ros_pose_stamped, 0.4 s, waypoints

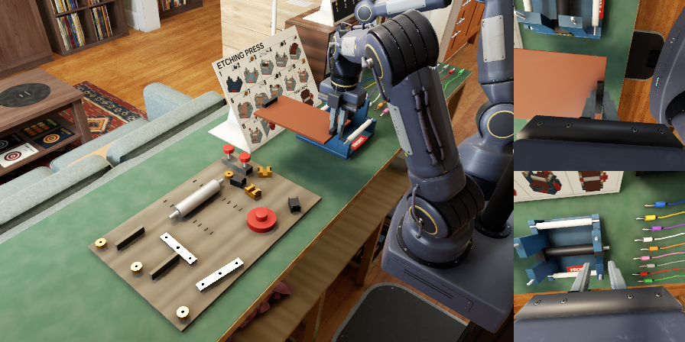R 498 -242 177, 0 0 -100, 1 -100 0, 32. L 394 51 186, -1 0 -100, -100 -1 1, 12. Base. Camera -17 886 773, 49 -60 -64, -77 -64 1
right_pose: {position: {x: 0.4981, y: -0.2420, z: 0.1767}, orientation: {x: 1.000, y: 0.006, z: 0.001, w: 0.002}}
right_gripper: {position: 0.0317}
left_pose: {position: {x: 0.3943, y: 0.0508, z: 0.1856}, orientation: {x: 0.709, y: -0.705, z: -0.001, w: 0.002}}
left_gripper: {position: 0.0116}
base: {forward: 0.0000, left: 0.0000, turn_left: 0.000}

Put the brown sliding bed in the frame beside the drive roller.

right_pose: {position: {x: 0.4980, y: -0.2428, z: 0.1766}, orientation: {x: 1.000, y: 0.006, z: 0.001, w: 0.002}}
left_pose: {position: {x: 0.3793, y: -0.0719, z: 0.1865}, orientation: {x: 0.709, y: -0.705, z: 0.008, w: -0.006}}
left_gripper: {position: 0.0000}
base: {forward: 0.0000, left: 0.0001, turn_left: 0.000}
